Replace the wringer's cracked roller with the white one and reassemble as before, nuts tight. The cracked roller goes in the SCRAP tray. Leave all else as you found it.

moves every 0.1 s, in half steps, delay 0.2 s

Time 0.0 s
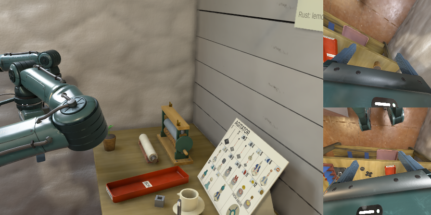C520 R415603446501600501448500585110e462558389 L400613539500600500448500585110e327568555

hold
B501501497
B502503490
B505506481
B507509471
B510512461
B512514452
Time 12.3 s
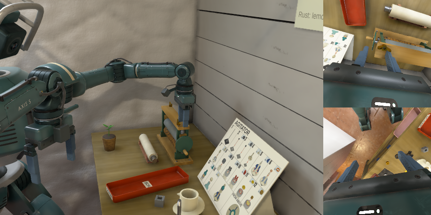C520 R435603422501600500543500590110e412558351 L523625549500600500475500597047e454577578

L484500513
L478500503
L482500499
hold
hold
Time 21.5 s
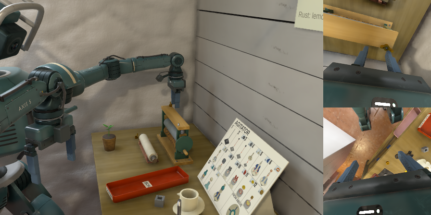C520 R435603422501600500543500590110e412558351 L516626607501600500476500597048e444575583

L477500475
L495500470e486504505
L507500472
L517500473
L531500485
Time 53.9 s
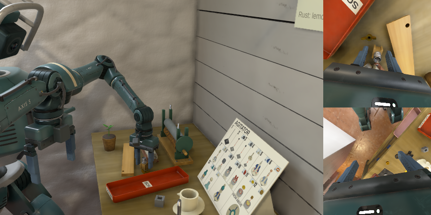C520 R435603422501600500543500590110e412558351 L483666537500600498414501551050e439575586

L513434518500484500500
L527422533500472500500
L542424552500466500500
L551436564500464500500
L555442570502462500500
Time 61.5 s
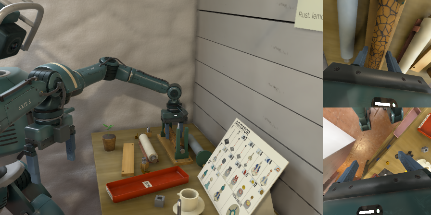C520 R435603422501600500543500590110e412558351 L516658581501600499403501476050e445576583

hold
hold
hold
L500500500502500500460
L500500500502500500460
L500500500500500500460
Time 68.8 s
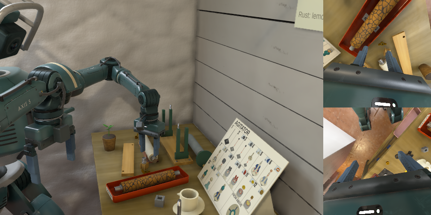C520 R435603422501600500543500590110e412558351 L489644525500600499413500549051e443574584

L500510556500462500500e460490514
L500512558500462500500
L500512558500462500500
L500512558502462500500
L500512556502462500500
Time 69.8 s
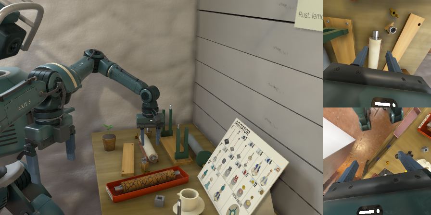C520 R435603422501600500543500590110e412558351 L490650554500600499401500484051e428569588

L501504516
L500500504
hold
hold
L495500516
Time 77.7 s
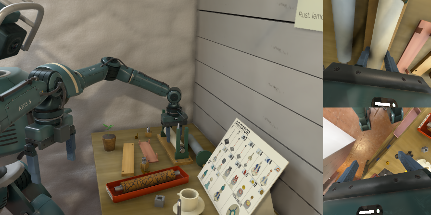C520 R435603422501600500543500590110e412558351 L516660581501600500403501475040e446576583

L500502498498500500511
hold
hold
hold
L498496502
L498480502
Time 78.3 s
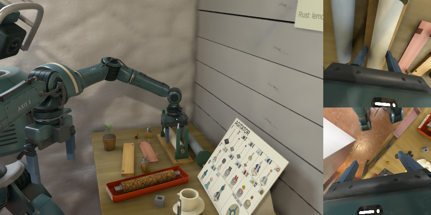C520 R435603422501600500543500590110e412558351 L516660580501600499403501475051e446576582

L500460500
L504438498
L510428494
L529440481498502500500
L553464464496506500500
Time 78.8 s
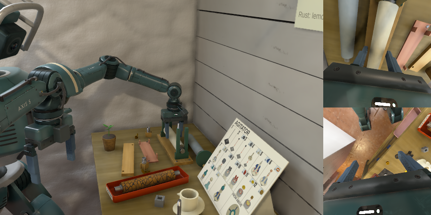C520 R435603422501600500543500590110e412558351 L516650580501600499403501475051e444574584

L572488451494510498500
L582504447494510498500
L582516447494510498500e578536449
L574524451
L553526466498502498500
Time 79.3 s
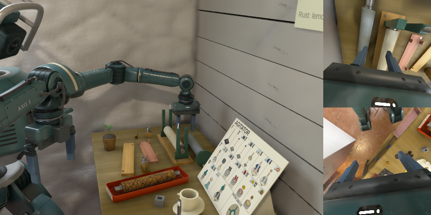C520 R435603422501600500543500590110e412558351 L533644569501600494402500482051e460583574

L527528481
L510518496
hold
hold
L500500500
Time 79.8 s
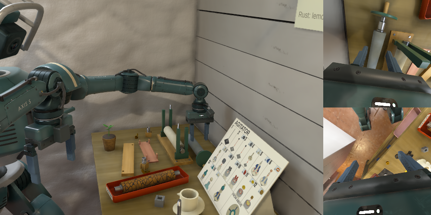C520 R435603422501600500543500590110e412558351 L543650563502600493401501484051e467586568

hold
hold
hold
L500502500
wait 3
L499500518
L495504536
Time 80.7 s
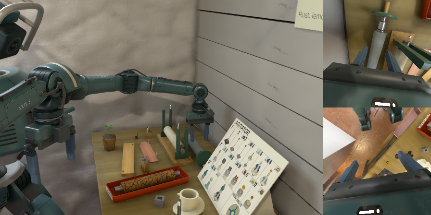C520 R435603422501600500543500590110e412558351 L543650563502600493401501484051e467586568

L492522548
L492540546
L495556528
L498562510
L500552502
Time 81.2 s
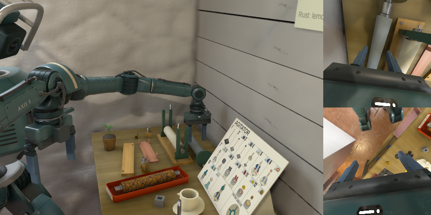C520 R435603422501600500543500590110e412558351 L541658573502600493401501484051e467589567

L500536500
L500518500
L500506500
hold
hold
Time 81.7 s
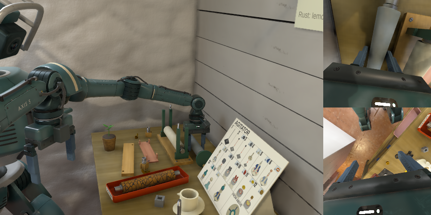C520 R435603422501600500543500590110e412558351 L541666573502600493401501484051e468592565

L500500500500502500460
L500500500500502500460
L500500500500500500460
hold
hold
L500500500500500500460
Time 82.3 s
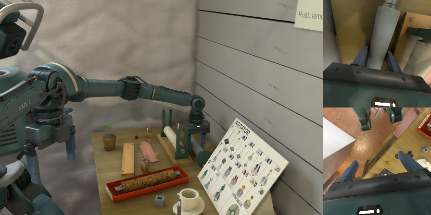C520 R435603422501600500543500590110e412558351 L541666573502600493401501484046e468592565

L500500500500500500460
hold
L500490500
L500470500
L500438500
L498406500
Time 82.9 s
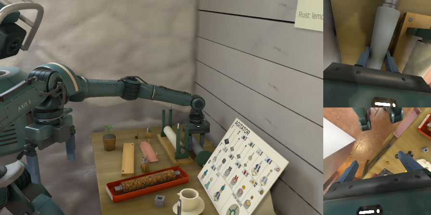C520 R435603422501600500543500590110e412558351 L541666573502600493401501484040e468591566

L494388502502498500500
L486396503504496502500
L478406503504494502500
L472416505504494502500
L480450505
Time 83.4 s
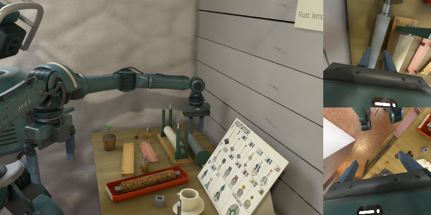C520 R435603422501600500543500590110e412558351 L539641574502600495402501482024e462583572

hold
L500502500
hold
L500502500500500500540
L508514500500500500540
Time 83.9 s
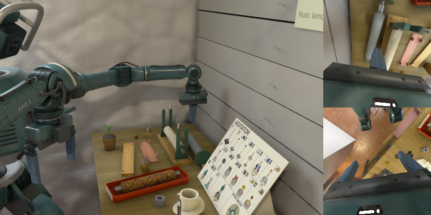C520 R435603422501600500543500590110e412558351 L536632574502600496402501480000e460581574

L518530497500500500540
L518546495500500500538
L514556497500502500500
L510560498498504500500
L506562498496506498500
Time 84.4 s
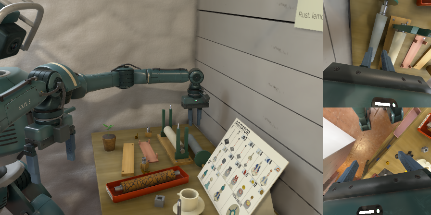C520 R435603422501600500543500590110e412558351 L539640574502600496402501480035e464584571

L504562498496506498500
L502562500498506498500
L502560498498504500500
L502558500
L500550500
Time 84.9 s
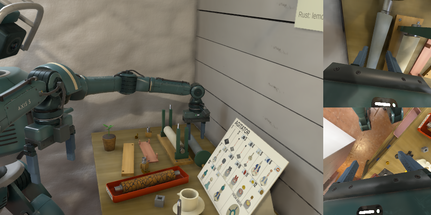C520 R435603422501600500543500590110e412558351 L540656573502600494401501486050e466589568

L500538500
L500520500
L500508500
hold
hold
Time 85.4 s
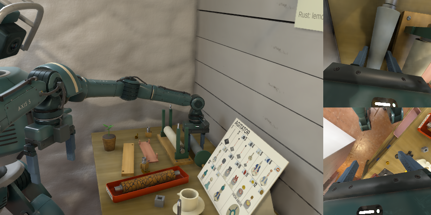C520 R435603422501600500543500590110e412558351 L540666574502600493401501486050e468593566

L500498500500500500460
L500498500500500500460
L500500500500500500460
L500500500500500500490
L500490500500500500490
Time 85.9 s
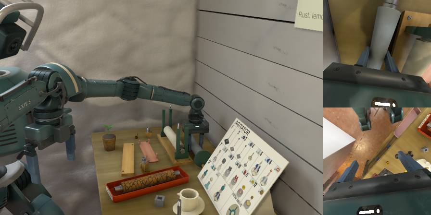C520 R435603422501600500543500590110e412558351 L540666574502600493401501486040e468593566

L500468500500500500490
L500436500
L496402502502496498500
L490380504504494500500
L482376505504492500500
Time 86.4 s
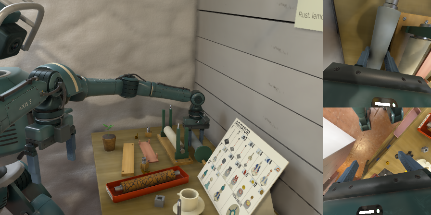C520 R435603422501600500543500590110e412558351 L540655574502600494401501485040e465588569

L472382505504492500500
L458390508504492502500
L442400512504494502500
L425426515504494500500
L421458515502494500500
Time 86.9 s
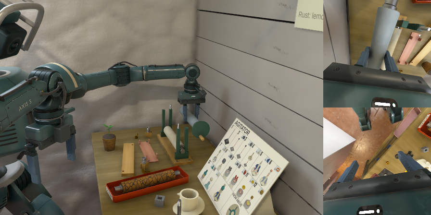C520 R435603422501600500543500590110e412558351 L531627576501600499402501478040e455579578

L434484511
L460496506e463490517
L482498501
hold
hold
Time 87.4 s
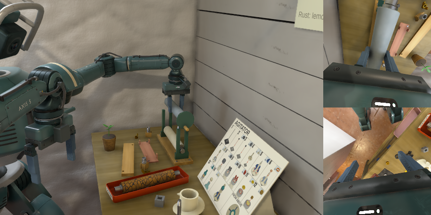C520 R435603422501600500543500590110e412558351 L517623578501600500403501475040e442573584

hold
L500510500
L500526500502500500500
L498532500
L498528500
L498524500
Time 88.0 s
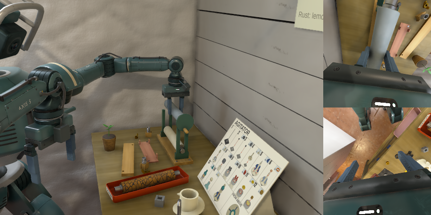C520 R435603422501600500543500590110e412558351 L517627578501600500403501475040e442573584

L500518500
L500508498
hold
hold
hold
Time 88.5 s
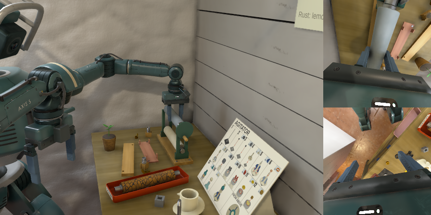C520 R435603422501600500543500590110e412558351 L517633578500600502403501475040e442573584

L500490498
L500482498
L500482496
L500488498
L500500498
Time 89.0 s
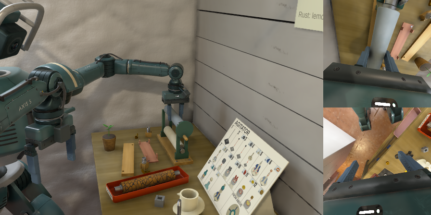C520 R435603422501600500543500590110e412558351 L517632578501600500403501475040e442573584

L500508500
hold
L498496500
hold
hold
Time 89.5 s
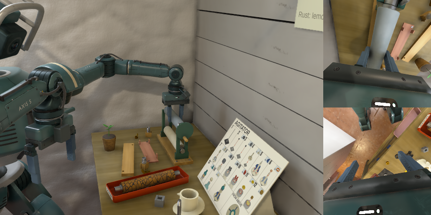C520 R435603422501600500543500590110e412558351 L517634578501600500403501475040e442573584

L500494498498500500500
hold
L500500500
L500514500
L498530500
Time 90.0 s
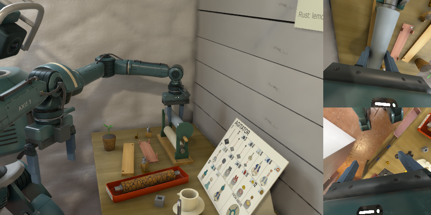C520 R435603422501600500543500590110e412558351 L517634578501600499403500475040e442573584

L498540500
L500540500
L500538500
L500530498
L498522500
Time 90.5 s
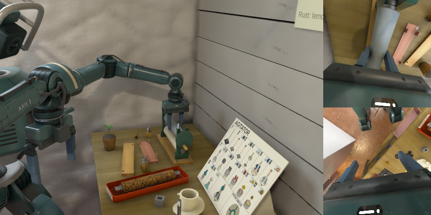C520 R435603422501600500543500590110e412558351 L517645578501600499403501475040e444574584

L500508500
hold
hold
hold
L498502500502500500510
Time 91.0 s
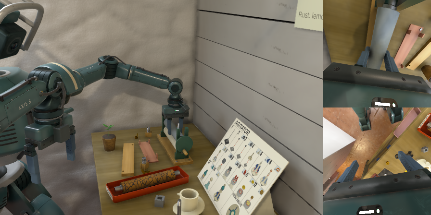C520 R435603422501600500543500590110e412558351 L517649578501600499403500475040e444575584

hold
hold
hold
L500490500
L500468500
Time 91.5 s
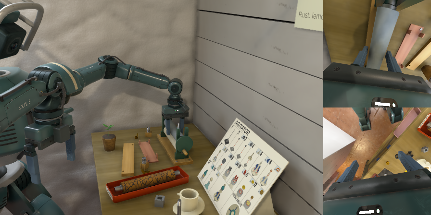C520 R435603422501600500543500590110e412558351 L517649578501600499403501475050e444574584

L500444500500504500500
L500424498500510500500
L498424502500520500500
L492438508500530500500
L487460517500536500500
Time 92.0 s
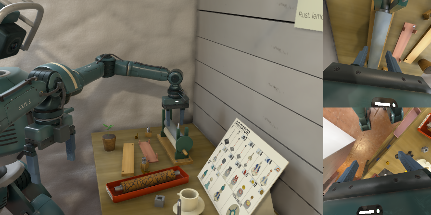C520 R435603422501600500543500590110e412558351 L517634578501600500401501483050e442573584

L481478525500538500500
L473492533500540502500
L471500535500540502500e476494507
L471506535500538500500e472500509
L473508533500538500500e472496507
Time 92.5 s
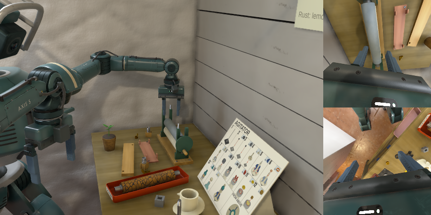C520 R435603422501600500543500590110e412558351 L511629585500600500402500518050e436570586

L473510533500538500500
L473514533502538500500
L473514533500540500500
L471514533500540500500
L473514533500538500500
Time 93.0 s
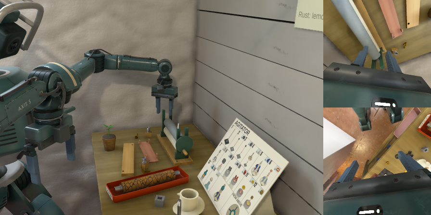C520 R435603422501600500543500590110e412558351 L504632594501600500414501551050e429569588

L473514533500538500500
L473514531500538500500
L473514533500538500500
L473514533502540500500
L473514533502540500500
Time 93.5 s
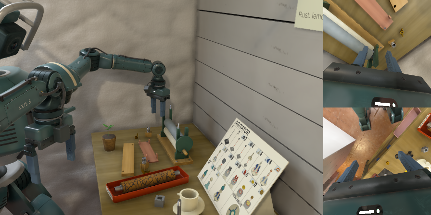C520 R435603422501600500543500590110e412558351 L497635602501600499437501578050e424567589

L473516531500538500500
L473516533500538500500
L475516531500538500500
L477522529500538500500
L481530525500538500500e494514502
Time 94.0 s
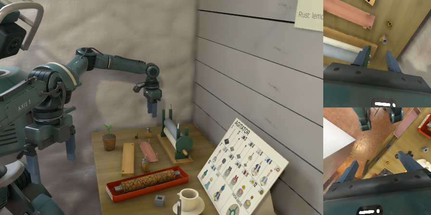C520 R435603422501600500543500590110e412558351 L490640611501600500469500595050e420567589

L485540519500540500500
L490546510500534500500
L496546504502522500500
L500536500502512500500
hold
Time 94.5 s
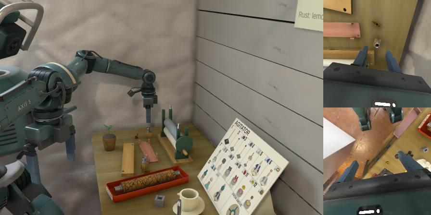C520 R435603422501600500543500590110e412558351 L486650615501600500499500600050e420571589

L500504500
hold
hold
L500516500500500500483
L500534500500502500500
L500548500
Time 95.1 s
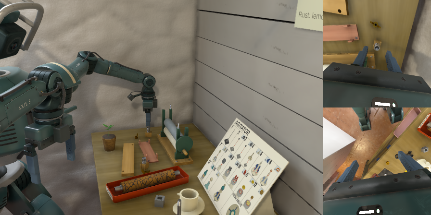C520 R435603422501600500543500590110e412558351 L486654615501600500501500600044e421571589

L502552500500502500500
L500544500500502500500
L500532502
L500516502
hold
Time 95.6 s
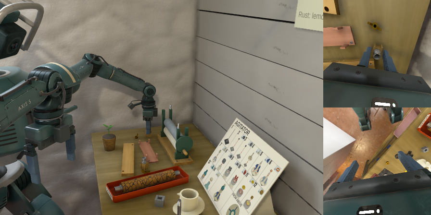C520 R435603422501600500543500590110e412558351 L486665615501600500503500600033e426574589

hold
L500500500500500500468
hold
hold
hold
L500496498
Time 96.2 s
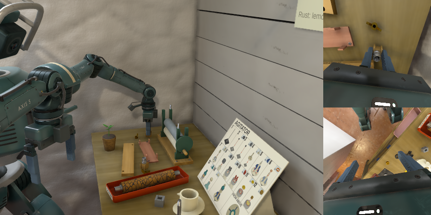C520 R435603422501600500543500590110e412558351 L486666615501600500503500600022e426574589

L500480498
L500460496
L506436490500494500500
L513418479498488500500
L523414463498484500500
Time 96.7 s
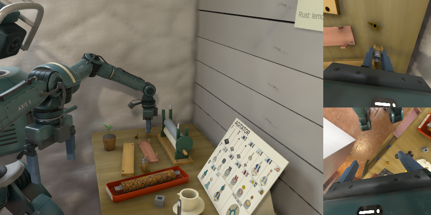C520 R435603422501600500543500590110e412558351 L486660615501600500503500600022e423572589

L530422447500482502500e496492500
L539438434500482502500
L545450426500484500500
L547456420500484500500
L547456418500484500500
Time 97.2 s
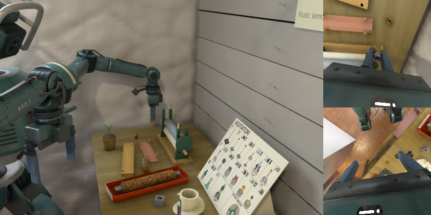C520 R435603422501600500543500590110e412558351 L494640602500600500487500599022e423569589

L547458420498486500500
L547458420498490500500
L547458420
L549458420500498500500
L549460420
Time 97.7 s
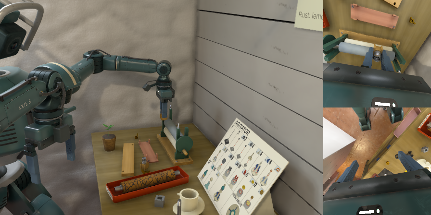C520 R435603422501600500543500590110e412558351 L507628581500600500476500597022e433571587

L549462420
L547464420
L543472426
L532486445
L521498465
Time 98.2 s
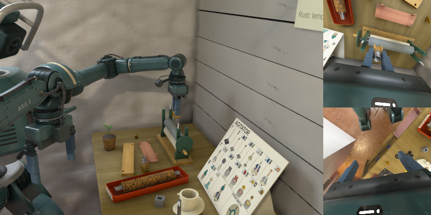C520 R435603422501600500543500590110e412558351 L519618559500600500475500597022e450576581

L509502484
L504502494
hold
hold
L500516502
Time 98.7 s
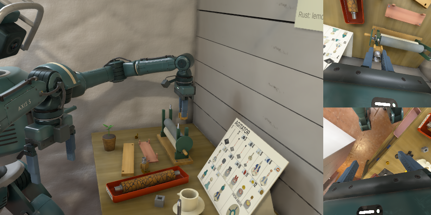C520 R435603422501600500543500590110e412558351 L523617553500600500475500597022e454577578

L498534502
L498546500
L500550500
L500552500
L500552498
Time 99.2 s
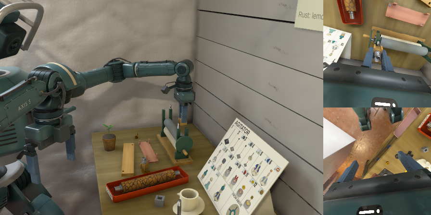C520 R435603422501600500543500590110e412558351 L523626553500600500475500597022e453578579

L500550498
L500548498
L500536498
L500522500
L500510500
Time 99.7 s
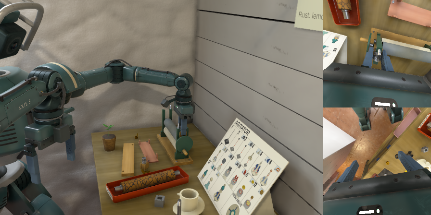C520 R435603422501600500543500590110e412558351 L523639552500600500475500597022e453579579

hold
hold
L500504498500500500510
L500504498500500500504
hold
hold
